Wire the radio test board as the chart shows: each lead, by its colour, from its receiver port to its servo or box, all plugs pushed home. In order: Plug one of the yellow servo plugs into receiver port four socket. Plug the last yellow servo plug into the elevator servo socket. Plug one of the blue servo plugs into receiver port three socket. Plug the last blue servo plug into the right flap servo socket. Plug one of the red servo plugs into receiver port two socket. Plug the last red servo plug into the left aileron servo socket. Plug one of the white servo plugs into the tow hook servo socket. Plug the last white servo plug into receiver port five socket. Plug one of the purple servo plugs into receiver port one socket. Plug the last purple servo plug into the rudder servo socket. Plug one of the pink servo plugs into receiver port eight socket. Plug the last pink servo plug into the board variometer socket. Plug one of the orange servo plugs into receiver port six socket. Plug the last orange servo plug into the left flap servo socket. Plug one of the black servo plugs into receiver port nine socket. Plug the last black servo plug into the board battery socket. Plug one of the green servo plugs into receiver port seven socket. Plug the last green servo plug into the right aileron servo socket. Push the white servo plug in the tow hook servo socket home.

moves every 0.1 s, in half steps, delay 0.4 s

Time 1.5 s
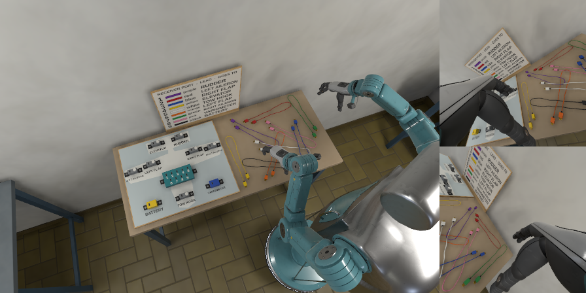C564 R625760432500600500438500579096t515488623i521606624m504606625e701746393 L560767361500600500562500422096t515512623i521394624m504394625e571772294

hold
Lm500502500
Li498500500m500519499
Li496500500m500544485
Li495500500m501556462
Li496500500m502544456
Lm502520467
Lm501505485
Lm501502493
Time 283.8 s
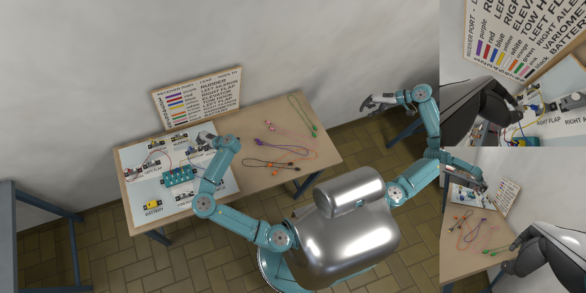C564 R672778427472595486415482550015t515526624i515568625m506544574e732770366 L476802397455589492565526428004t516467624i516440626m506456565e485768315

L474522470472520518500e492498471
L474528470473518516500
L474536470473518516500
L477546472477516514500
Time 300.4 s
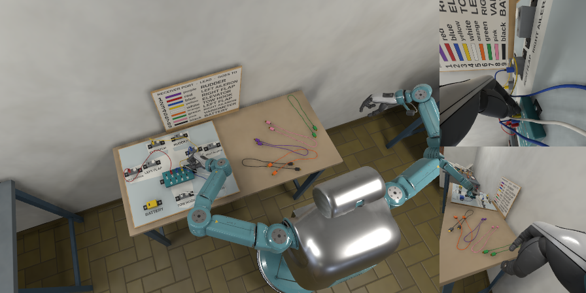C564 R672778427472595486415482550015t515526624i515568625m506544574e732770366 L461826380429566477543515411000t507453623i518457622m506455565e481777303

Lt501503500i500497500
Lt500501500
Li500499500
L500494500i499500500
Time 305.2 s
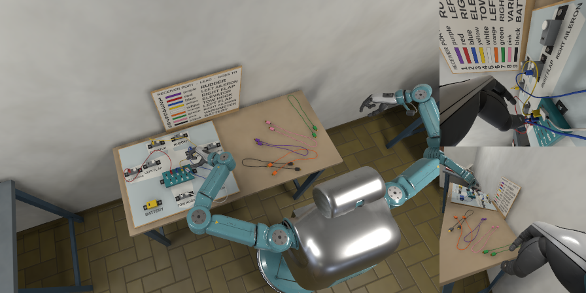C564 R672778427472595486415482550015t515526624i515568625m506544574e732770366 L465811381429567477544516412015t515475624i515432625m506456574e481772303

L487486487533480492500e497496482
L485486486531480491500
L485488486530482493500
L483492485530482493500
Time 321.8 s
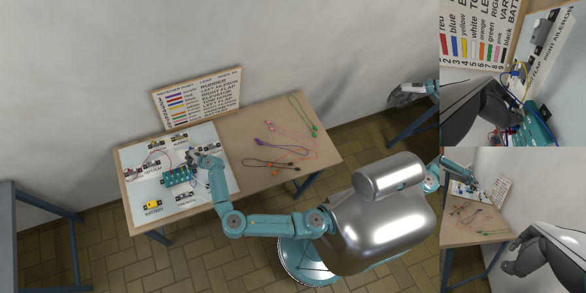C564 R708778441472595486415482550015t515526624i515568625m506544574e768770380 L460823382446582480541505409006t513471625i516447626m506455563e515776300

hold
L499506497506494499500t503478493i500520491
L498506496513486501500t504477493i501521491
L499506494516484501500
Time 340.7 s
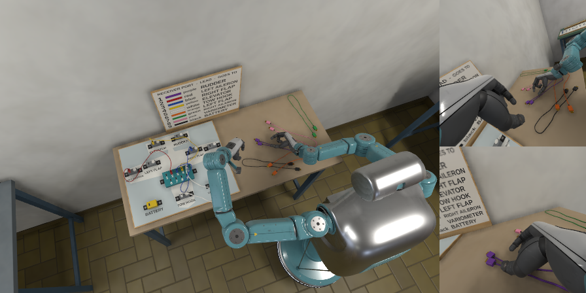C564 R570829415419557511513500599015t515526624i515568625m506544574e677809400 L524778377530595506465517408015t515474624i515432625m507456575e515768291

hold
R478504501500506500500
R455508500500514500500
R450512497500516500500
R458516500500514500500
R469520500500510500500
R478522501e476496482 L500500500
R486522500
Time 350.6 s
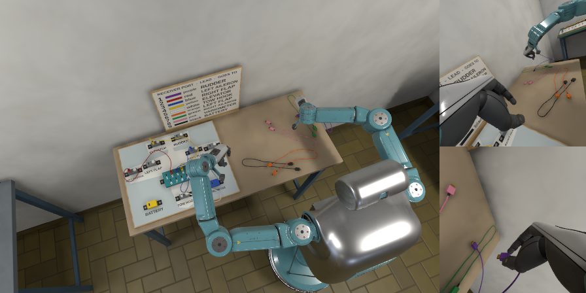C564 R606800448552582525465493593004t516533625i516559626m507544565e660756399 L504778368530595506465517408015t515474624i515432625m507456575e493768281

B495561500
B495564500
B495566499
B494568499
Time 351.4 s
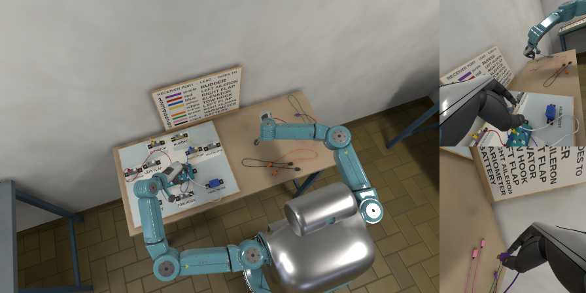C564 R559800427552581525465493594004t516533625i516559626m507544565e611756378 L457778348530595506464517408015t515474624i515432625m507456575e444768260

B494572500
B494571499
B495571499
B495570499
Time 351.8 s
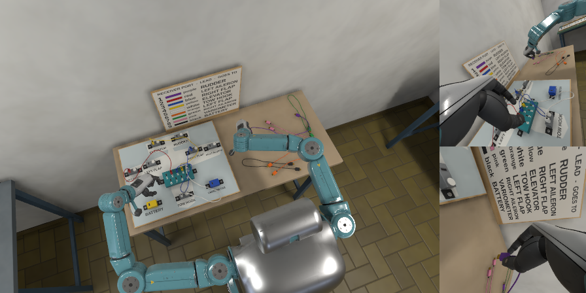C564 R530800414552581525466493594004t516533625i516559626m507544565e582756365 L427778335530595506464517408015t515474624i515432625m507456575e414768247

R500500500 B494568499
B494565499
B495563500
B495560500
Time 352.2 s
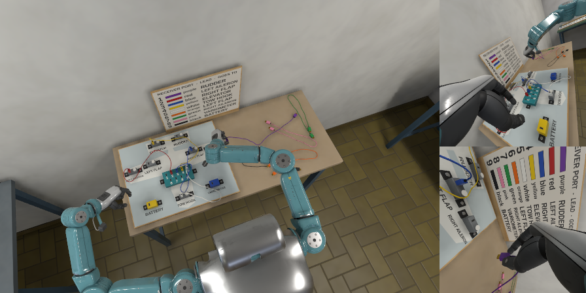C564 R505800403552581525466493594004t516533625i516559626m507544565e560756355 L402778324530595506464517408015t515474624i515432625m507456575e392768238

B496557499
B496553499
B496550500
B496546500
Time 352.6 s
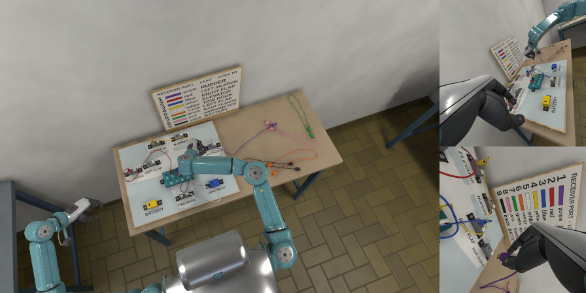C564 R475800390552581525466493594004t516533625i516559626m507544565e527755341 L372778311530595506464517408015t515474624i515432625m507456575e359768224

B496541499
B497536499
B498531500
B498527500
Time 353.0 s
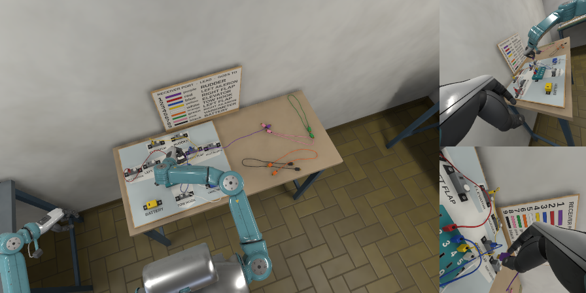C564 R453800381552581525466493594004t516533625i516559626m507544565e506756332 L350778302530595506464517408015t515474624i515432625m507456575e338768215

B498522500
B499516500
B499510500
B499505500
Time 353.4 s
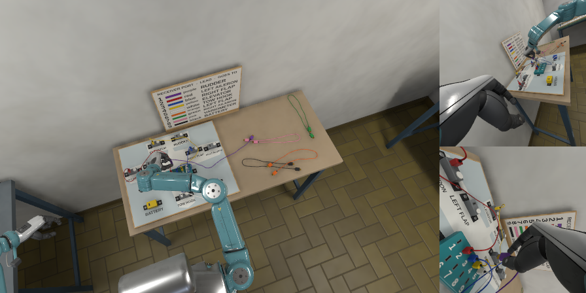C564 R439800375552581525466493594004t516533625i516559626m507544565e493756326 L336778296530595506463517409015t515474624i515432625m507456575e324768210

hold
hold
hold
hold
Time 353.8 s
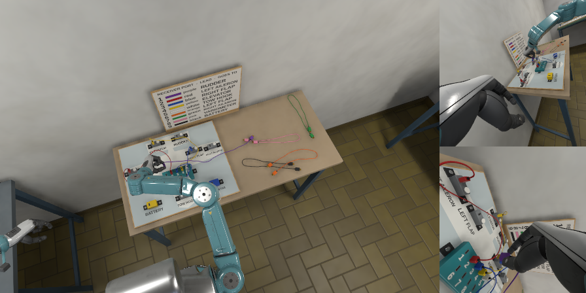C564 R433800372552581525466493594004t516533625i516559626m507544565e488756324 L330778294530595506463517409015t515474624i515432625m507456575e320768208

hold
hold
hold
R493538496
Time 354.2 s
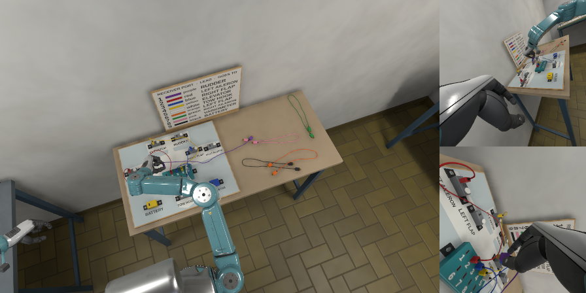C564 R433800372552581525466493594004t516533625i516559626m507544565e488756324 L330778294530595506463517409015t515474624i515432625m507456575e320768208

R489572491500498500500
R489576491
R494558494499498502500
R496546495
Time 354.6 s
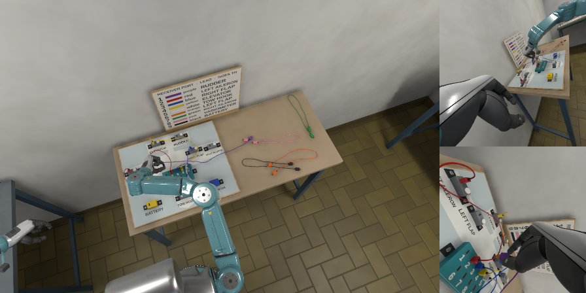C564 R433801372552582525466493594004t516533625i516559626m507544565e488757324 L330778294530595506463517409015t515474624i515432625m507456575e320768208

R498534499
R500518500
R500506500
hold
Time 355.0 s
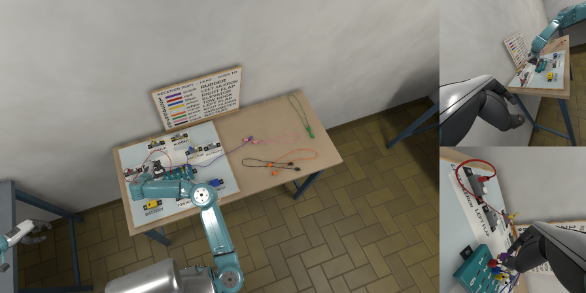C564 R431816370552582525465493593004t516533625i516559626m507544565e486765325 L330778294530595506463517409015t515474624i515432625m507456575e320768208

hold
hold
hold
hold
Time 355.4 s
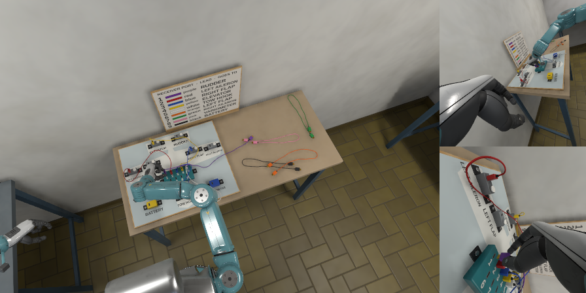C564 R431819370552582525465493593004t516533625i516559626m507544565e486766325 L330778294530595506463517409015t515474624i515432625m507456575e320768208

R502500501
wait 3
R500506500504508500500e489496495
R500512500508514503500
R500512500506512501500
R500510500
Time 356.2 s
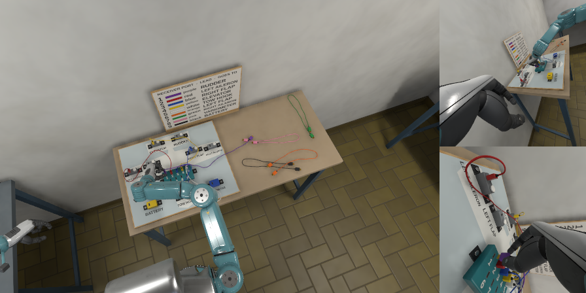C564 R431819370552582525465493593004t516533625i516559626m507544565e486766325 L330778294530595506463517409015t515474624i515432625m507456575e320768208

R499506502494502499500
R499504502490504496500
R500504500503506502500
R501504498519506507500
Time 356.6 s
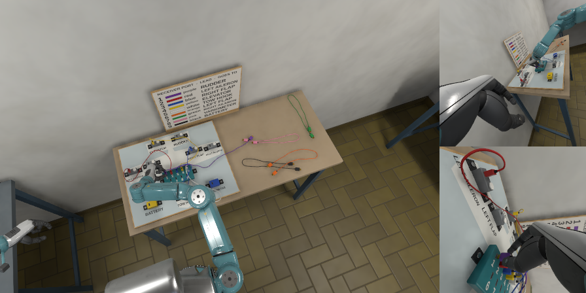C564 R431822370553581524472490595004t516533625i516559626m507544565e483767324 L330778294530595506463517409015t515474624i515432625m507456575e320768208

R503504499516504505500
R502504501504504500500t501511497i501489497
R499504502494502499500t502512496i502488496m500501499
R499504502488498497500t503514496i502486495
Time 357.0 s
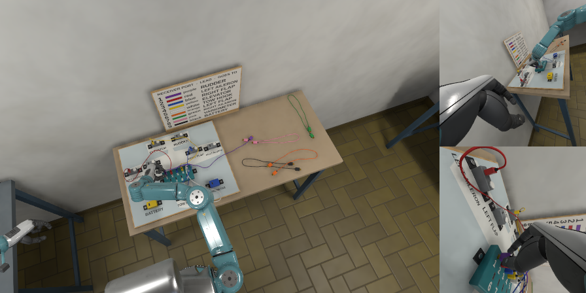C564 R431822370552582525476487596004t515533625i516559626m507544565e482768324 L330778294530595506463517409015t515474624i515432625m507456575e320768208

R502504501t503515496i503485495m500501498
Rt503516495i503484494
hold
hold
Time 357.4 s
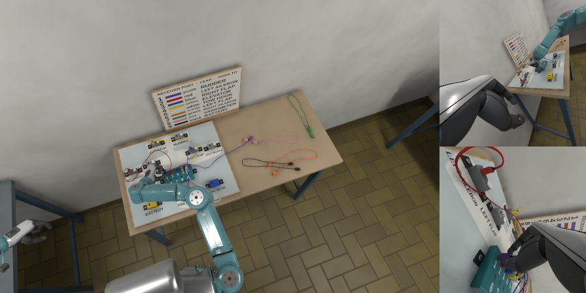C564 R431822370553582523477489597004t514534625i516559626m507545564e482768324 L330778294530595506463517409015t515474624i515432625m507456575e320768208

R501506498509508501500t503519493i502480492
R502508497514516500500t503520493i502479492
R499508497504518498500
R499508502489514495500t504520493i504479492
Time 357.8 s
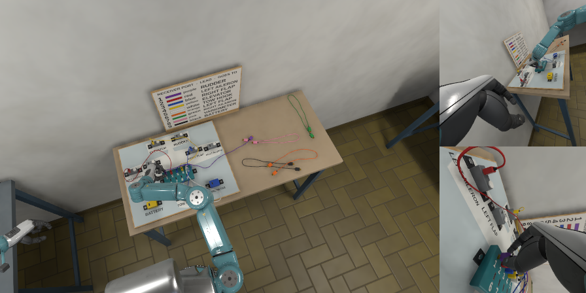C564 R431822370553582522476490597003t515534625i517559626m507545563e482768324 L330778294530595506463517409015t515474624i515432625m507456575e320768208

R500510500486502496500
R501510498492490497500
R503510495506482501500
R506512494516482505500
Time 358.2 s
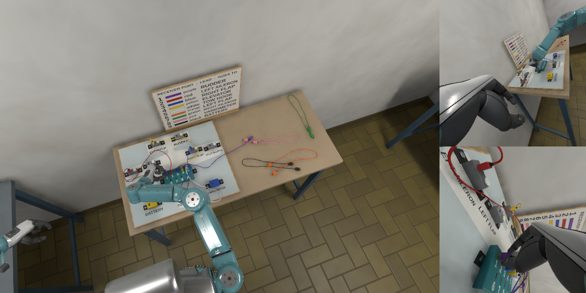C564 R431823370556580520486486598003t514535625i515560626m507545563e478770322 L330778294530595506463517409015t515474624i515432625m507456575e320768208

R505512496514492504500
R504512500506504501500
R501512503492514497500
R501510503482520496500e472522488
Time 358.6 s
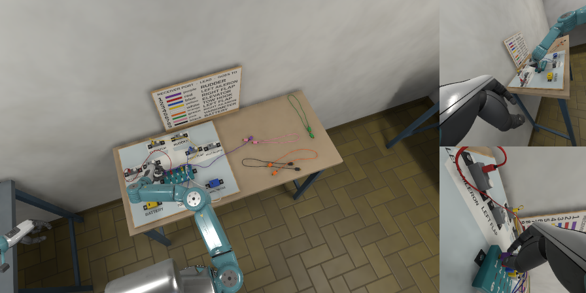C564 R431823370555580524479486597003t515535624i517560626m507545563e479770323 L330778294530595506463517409015t515474624i515432625m507456575e320768208

R502510501489512498500t506519493
R504510498500498500500
R505508496500486500500
R504504498497482498500
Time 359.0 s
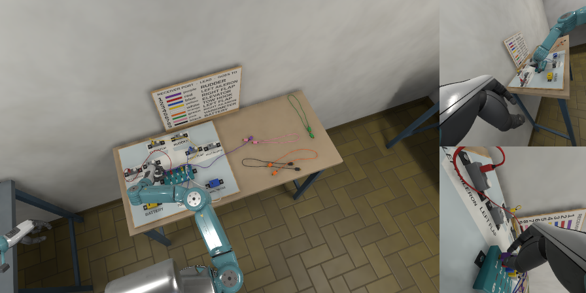C564 R431823370556580520485486598003t514535624i517560626m507545563e478771322 L330778294530595506463517409015t515474624i515432625m507456575e320768208

R503504499496484500500
R502502501496488500500
hold
R502504501498498499500
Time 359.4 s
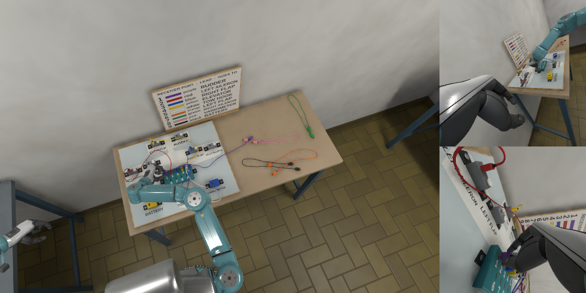C564 R431823370555580524479486597003t516535624i517560626m507545563e480771323 L330778294530595506463517409015t515474624i515432625m507456575e320768208

hold
hold
R503506499507512504500t504520493i503477491
R504508500510522506500
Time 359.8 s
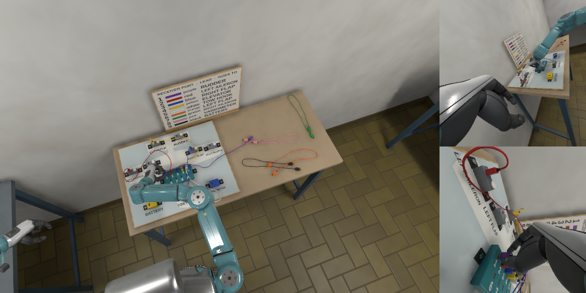C564 R431822370554580525473488596003t517535624i517560626m507545563e483771324 L330778294530595506463517409015t515474624i515432625m507456575e320768208

R502510501499524502500
R500512500485518498500i495475489
R501510498486504496500t501516494i493484493
R500504496494488499500t502506498i493487494
R504504498504484500500t503508498i499483493
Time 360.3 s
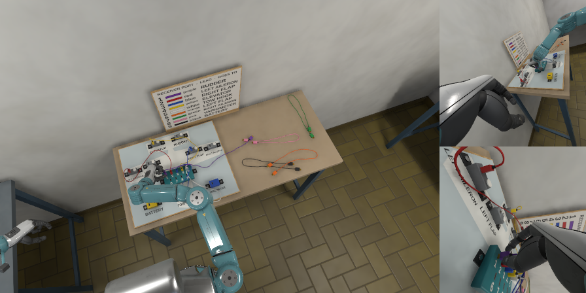C564 R431822370554581524481483597002t517536624i526559627m507545563e481772323 L330778294530595506463517409015t515474624i515432625m507456575e320768208

R504504498512486503500t503509497i500480492
R504504498516488505500t504513495i503477490
R504506498516490505500
R504506500514498504500t502514494i504478490
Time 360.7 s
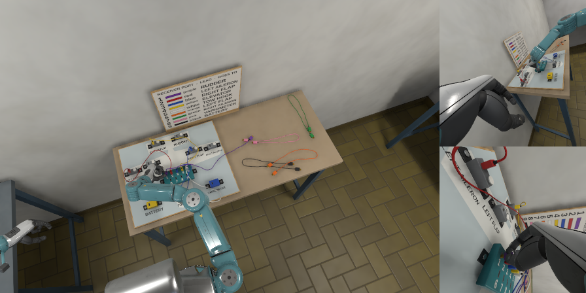C564 R431824369556581517483491598000t513542622i518558626m507545563e480773323 L330778294530595506463517409015t515474624i515432625m507456575e320768208

R503506502508506503500
R501506506497512501500
R500504504488514497500t501514495
R500504504483516494500
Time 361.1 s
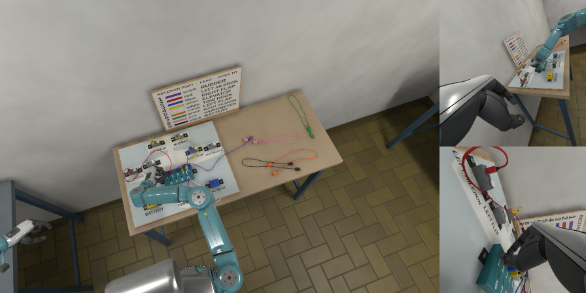C564 R431824369551580530476479595000t514540623i516557626m507545563e484773325 L330778294530595506463517409015t515474624i515432625m507456575e320768208

R500504504484514495500
R499504502494504499500
R500502500503494502500t501513495
R500500500502484501500
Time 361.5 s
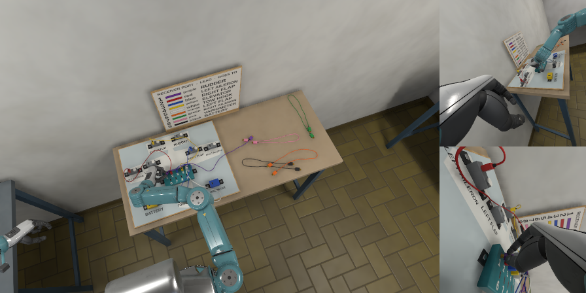C564 R432824369554581523484483597000t512540623i516557626m507545563e480774323 L330778294530595506463517409015t515474624i515432625m507456575e320768208

R500496500498480499500
R502494501497482498500
R501494503496486500500t500508498i503484494
Rt501504499i501490496
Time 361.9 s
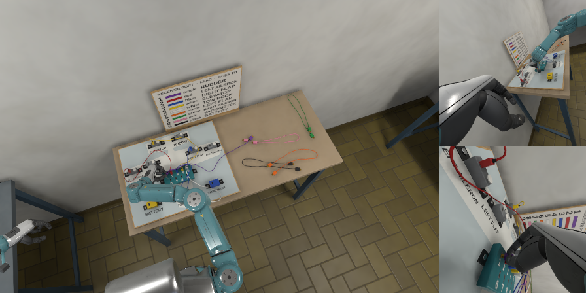C564 R432824369555581519486486598000t512540623i516557626m507545563e479774323 L330778294530595506463517409015t515474624i515432625m507456575e320768208

R498498499498498499500
hold
R500500500
hold
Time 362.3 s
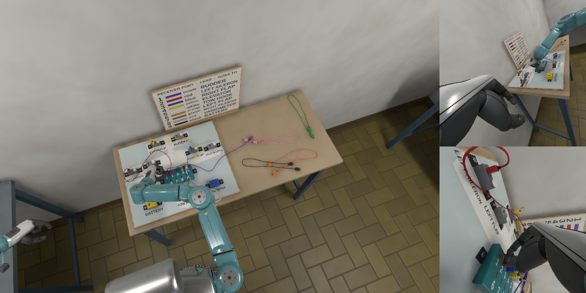C564 R432823370553581524473489596000t510539623i518556626m507545563e484772325 L330778294530595506463517409015t515474624i515432625m507456575e320768208

hold
hold
hold
R497486498
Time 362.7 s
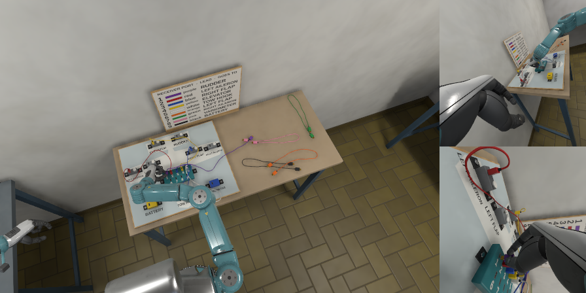C564 R431823370553581524472490596000t511537623i516556625m507545563e484772325 L330778294530595506463517409015t515474624i515432625m507456575e320768208

R493474496500500504500
R488470493497502517500
R487474490493502531500
R484482488489502536500
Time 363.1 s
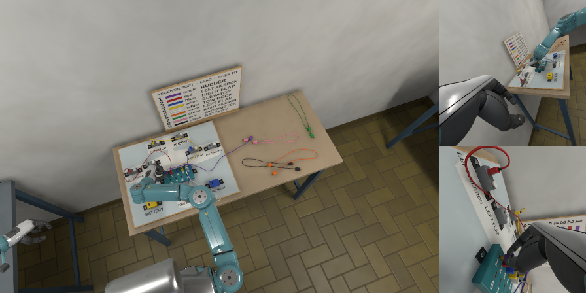C564 R431822370553581524473490596000t511537623i516556625m507545563e484772325 L330778294530595506463517409015t515474624i515432625m507456575e320768208

R484490488489502536500
R482496487491504537500e532504508
R484500488491504537500
R484502488491502537500
